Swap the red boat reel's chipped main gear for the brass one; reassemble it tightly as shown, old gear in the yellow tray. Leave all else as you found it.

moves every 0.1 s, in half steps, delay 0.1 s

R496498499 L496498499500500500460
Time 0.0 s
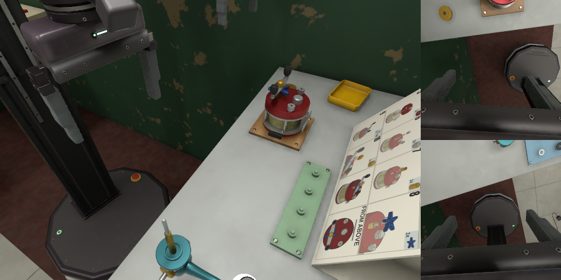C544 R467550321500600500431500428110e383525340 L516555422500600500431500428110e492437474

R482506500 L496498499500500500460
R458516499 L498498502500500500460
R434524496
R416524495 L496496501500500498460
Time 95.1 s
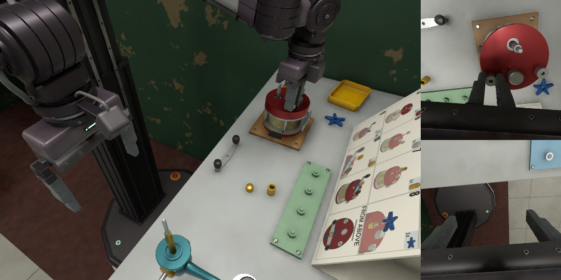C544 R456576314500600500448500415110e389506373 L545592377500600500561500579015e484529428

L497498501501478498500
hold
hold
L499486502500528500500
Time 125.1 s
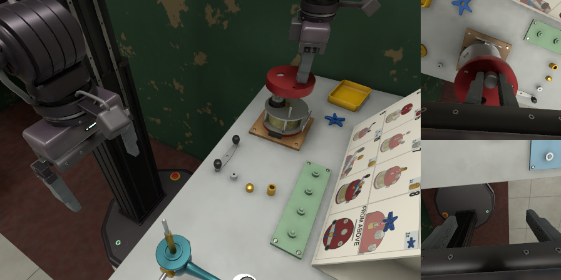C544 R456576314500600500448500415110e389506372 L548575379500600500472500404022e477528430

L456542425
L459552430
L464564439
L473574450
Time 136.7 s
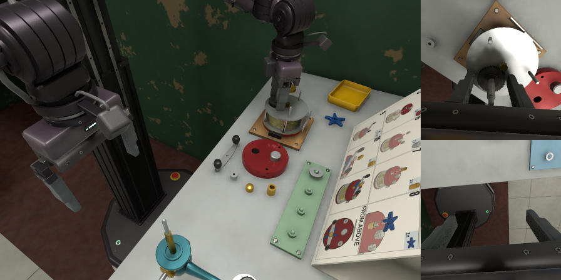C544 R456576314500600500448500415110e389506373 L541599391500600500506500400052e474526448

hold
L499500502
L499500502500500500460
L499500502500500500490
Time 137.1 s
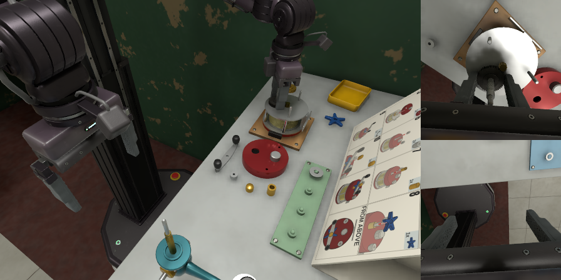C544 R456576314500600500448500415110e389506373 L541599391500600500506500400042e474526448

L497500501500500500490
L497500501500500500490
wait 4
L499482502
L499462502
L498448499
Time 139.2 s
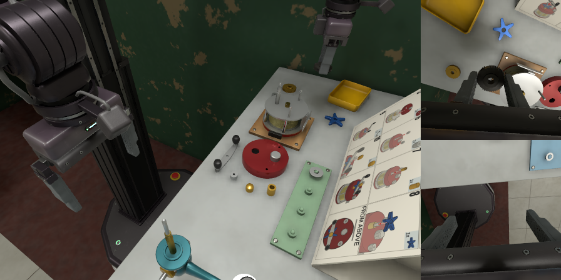C544 R456576314500600500448500415110e389506373 L572582404499600500471500404042e486529427

L582526538501528498500
L582526538499528497500
L578526536498528499500
L572526532500528500500
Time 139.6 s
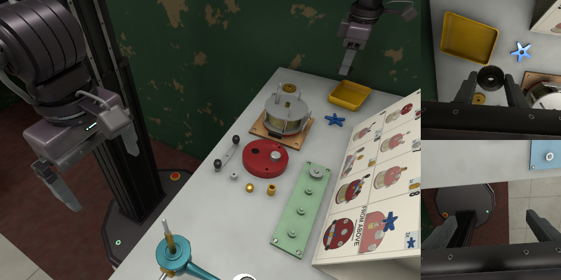C544 R456576315500600500448500415110e389506373 L593590414499600500447499415042e510526433

L563524526501528498500
L542518519501524498500
L523510512501518498500
L509504505
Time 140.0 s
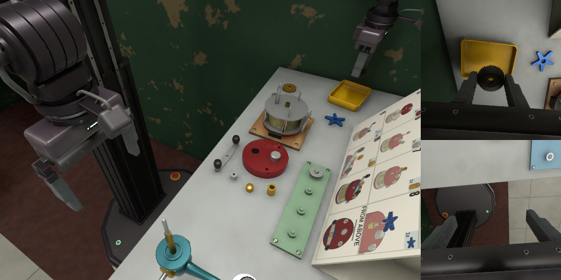C544 R456576315500600500448500415110e389506373 L603594418499600500434500425042e521521438

hold
hold
hold
hold
hold
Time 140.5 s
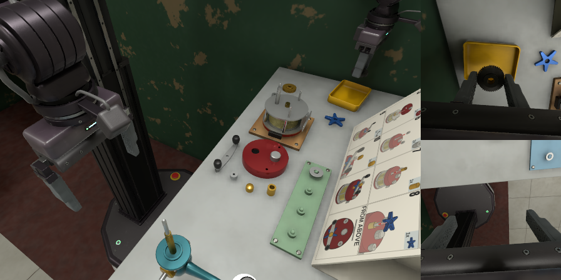C544 R456576315500600500448500415110e389506373 L604595418500600500432500426042e522520439

L497496497
hold
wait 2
R498504499 L496502499
R498518499e501520498 L498514499e504516501
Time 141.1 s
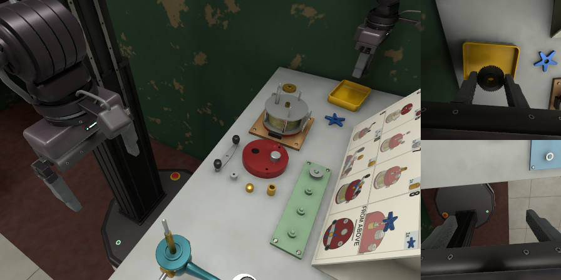C544 R456576315500600500448500415110e389506373 L604595418500600500432500426042e522520438

R498534499e502538501 L497530501e504534501
R498540499e502544501 L497538501e502542501
R498536499e502542501 L498534499e501540498
R497526501e502530501 L498522499e501530498
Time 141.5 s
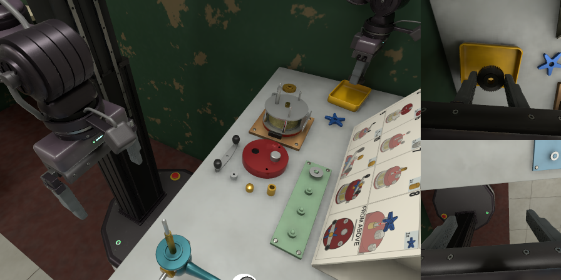C544 R456583314500600500448500415110e389512373 L604601418500600500432500426042e523526439

Re500514500
L496498499
R496500499
hold
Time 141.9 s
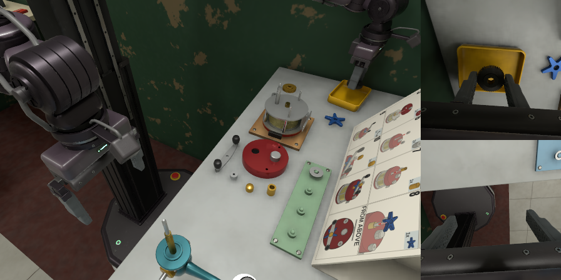C544 R456586315500600500448500415110e389516373 L604604418500600500432500426042e522530438

hold
L499516502
L499534504
L499538504
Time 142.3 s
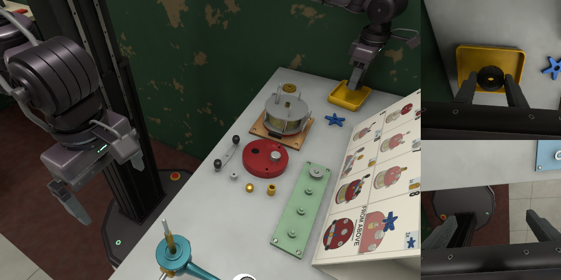C544 R456586315500600500448500415110e389516373 L604606418500600500432500426042e523530439

L499534502
L497526501
L497516501
L498508499
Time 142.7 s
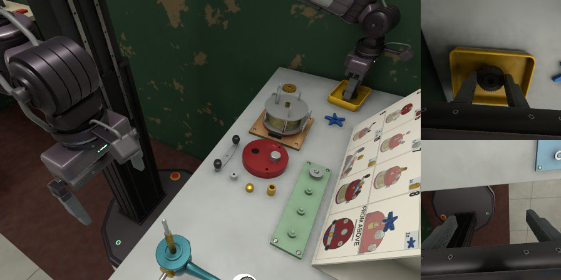C544 R456586315500600500448500415110e389516373 L604615419500600500432500426042e525529440

L498504499498502499510
L496502499500502500509
L496500499500500500500
hold
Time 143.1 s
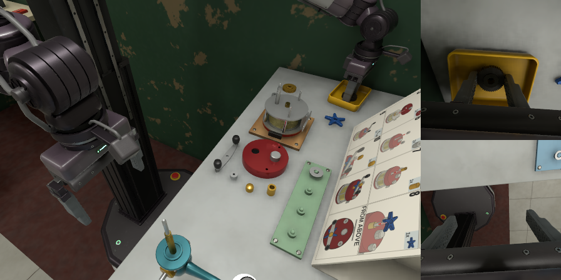C544 R456586315500600500448500415110e389516373 L604616419500600500432500427042e526528440

hold
hold
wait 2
R498494499e501496498 L497494501e503492499
R498482499e501482498 L498480499e503480499
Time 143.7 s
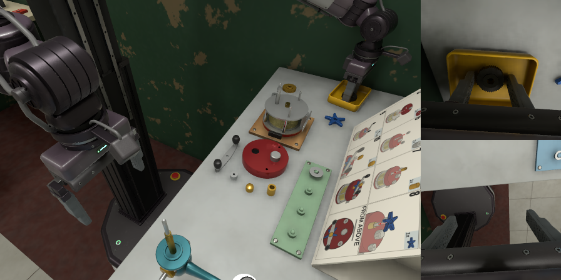C544 R456586315500600500448500415110e389516373 L604616419500600500432500427051e526528440

R498468499e501468498 L498464499e503466499
R496460501e501462498 L496456499e502458501
R496462501e501462498 L496460501e503458499
R498474499e501472498 L497472501e503468499
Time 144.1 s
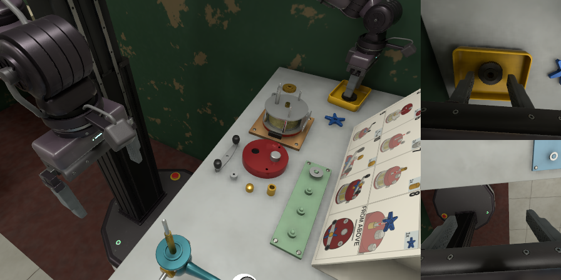C544 R456579315500600500448500415110e389508373 L604609419500600500432500427051e526520440

hold
R498498499 L498496499
hold
hold
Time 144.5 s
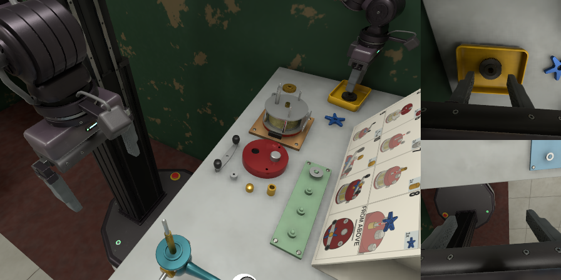C544 R456576315500600500448500415110e389506373 L604607419500600500432500427051e526518440

L484494503500488500505
L467492510500476500500
L445494517500466500500
L426496523500458500500
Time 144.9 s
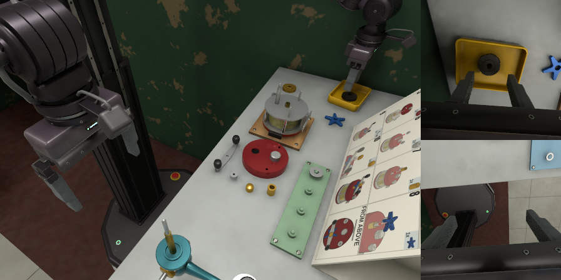C544 R456576315500600500448500415110e389506373 L599606420500600500442500419051e517522441

L415498529500456500500
L410498532500456500500
L408500531502454501500
L411502530502454501500
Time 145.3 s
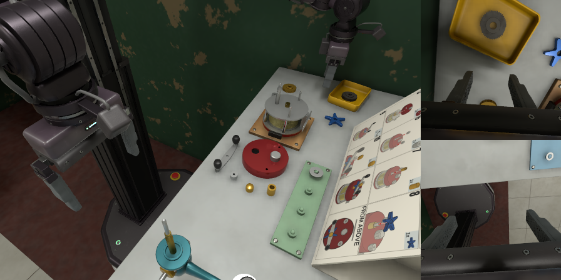C544 R456576315500600500448500415110e389506373 L583605426500600499468499405056e500527442

L418504528500456500500
L430504524500458500500
L449506518500464500500
L469506510500472500500
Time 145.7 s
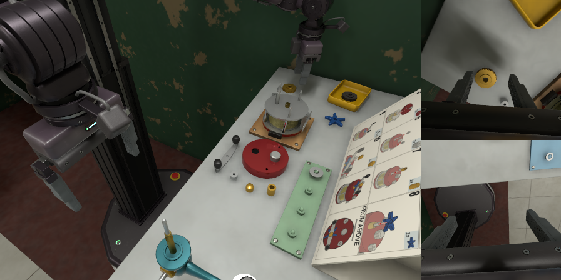C544 R456576315500600500448500415110e389506372 L566606432500600500502500400056e481528442

L485502505
L496500501500496500500
hold
hold
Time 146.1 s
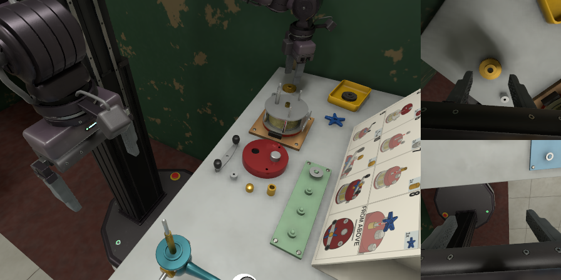C544 R456576315500600500448500415110e389506372 L562607434500600500515500401056e477528441

L497516501
L497532501
L497536501
L500532500
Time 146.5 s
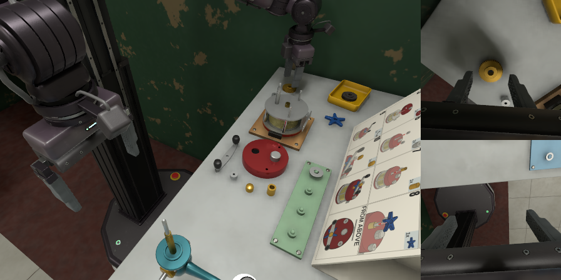C544 R456576315500600500448500415110e389506372 L561611434500600500515500401056e478528442

L500524500
L498514499
L497506501
hold
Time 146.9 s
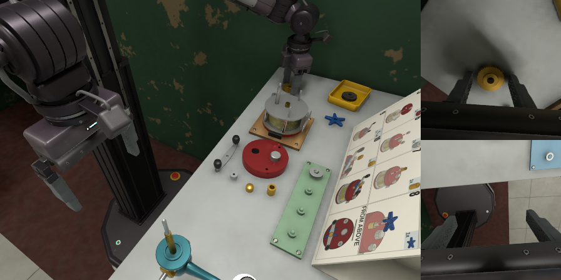C544 R456576315500600500448500415110e389506372 L562617434500600500515500401056e480528444

L498498499
L498498499500500500460
L498498499500500500460
L498498499500500500460
hold
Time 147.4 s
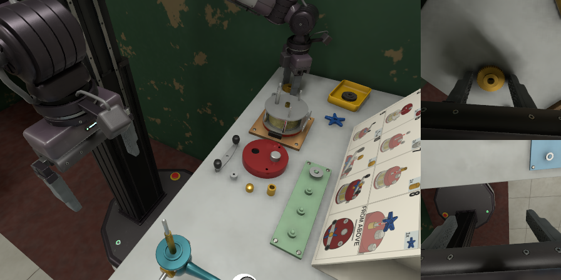C544 R456576315500600500448500415110e389506372 L561617434500600500515500401045e480528444

L498498499500500500460
L500498500500500500490
L500498500500500500490
L497498501500500500490
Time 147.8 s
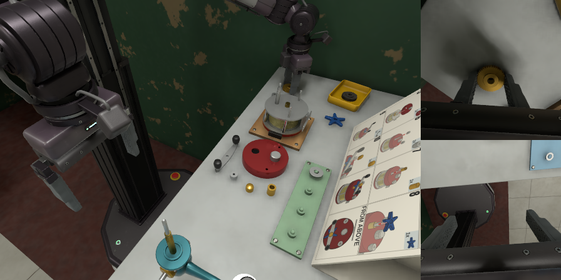C544 R456576315500600500448500415110e389506372 L562617434500600500515500401042e480528444

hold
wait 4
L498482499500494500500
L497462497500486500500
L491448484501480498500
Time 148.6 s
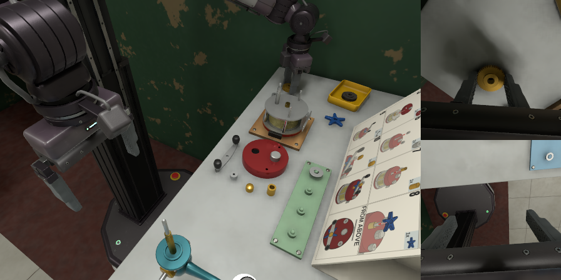C544 R456576315500600500448500415110e389506372 L561616434500600500517500401042e479528443

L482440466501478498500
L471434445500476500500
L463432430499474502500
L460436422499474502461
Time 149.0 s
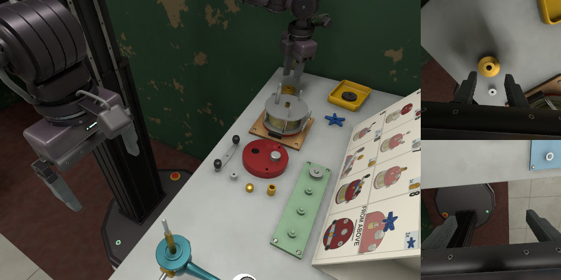C544 R456576315500600500448500415110e389506372 L558603427501600500533500406039e471527439

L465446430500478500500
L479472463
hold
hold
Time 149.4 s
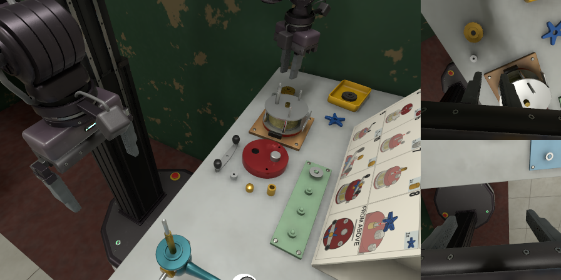C544 R456576314500600500448500415110e389506372 L551592413501600500547500412021e466525440

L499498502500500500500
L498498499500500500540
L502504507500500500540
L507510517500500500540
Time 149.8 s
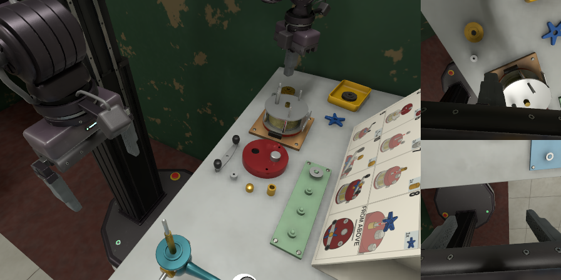C544 R456576315500600500448500415110e389506372 L551592413500600500547500412000e466525439

L515524535500500500540
L524540551500500500540
L527548554498502499531
L524548551
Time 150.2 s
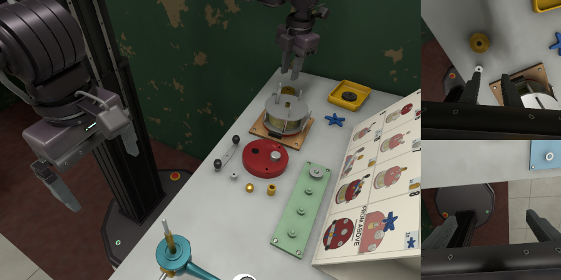C544 R456576314500600500448500415110e389506372 L555597421500600500547500412039e468526438

L517540542
L512528527
L504516514
L501504504
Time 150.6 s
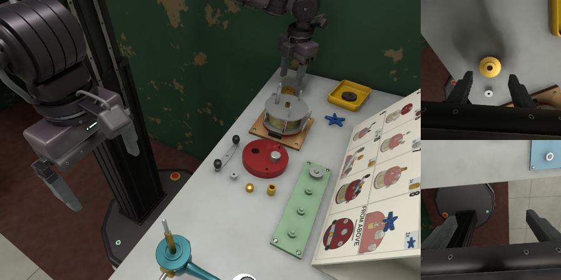C544 R456576315500600500448500415110e389506372 L559607430500600499547499411056e473527437

hold
hold
L498514499502500501500
L498532499
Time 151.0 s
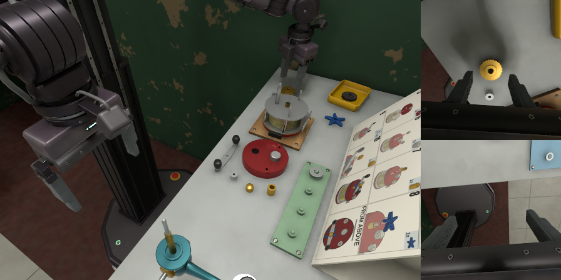C544 R456576315500600500448500415110e389506372 L560609430500600500547500411056e474527438

L498536499
L497530501
L497522501
L498514499
